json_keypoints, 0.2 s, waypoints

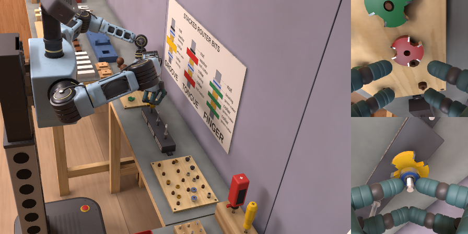R 471 55 91, 13 -11 -99, 78 63 3, 10, tips 19 -13 108, 19 14 109, -19 4 106, -19 -5 106. L 473 315 41, -5 -38 -92, 97 -24 4, 35, tips 19 26 110, 19 -25 110, -19 -25 109, -19 25 109. Base. Camera 6 -1347 1044, 31 76 -57, 94 -32 9
{"right": {"points": [455.2, 68.1, 208.9, 459.0, 45.7, 90.1, 482.6, 65.0, 91.1], "thumb": [18.6, -13.0, 108.0], "index": [18.6, 13.7, 108.8], "middle": [-18.6, 4.1, 106.4], "ring": [-18.6, -5.5, 106.3]}, "left": {"points": [479.0, 360.5, 152.2, 499.0, 308.4, 42.6, 446.1, 321.6, 40.2], "thumb": [18.6, 25.5, 109.8], "index": [18.6, -25.2, 109.7], "middle": [-18.6, -24.7, 109.4], "ring": [-18.6, 24.7, 109.4]}, "base": [0.0, 0.0, 0.000]}

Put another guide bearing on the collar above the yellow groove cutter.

{"right": {"points": [455.3, 67.5, 209.4, 463.3, 47.9, 90.8, 478.8, 60.5, 91.5], "thumb": [18.6, -5.9, 103.1], "index": [18.6, 1.8, 100.9], "middle": [-18.6, -3.9, 100.4], "ring": [-18.6, 2.5, 100.3]}, "left": {"points": [478.7, 360.4, 152.3, 498.7, 308.3, 42.6, 445.8, 321.5, 40.3], "thumb": [18.6, 25.4, 109.8], "index": [18.6, -25.2, 109.6], "middle": [-18.6, -25.0, 109.5], "ring": [-18.6, 25.0, 109.5]}, "base": [0.1, 0.0, 0.000]}
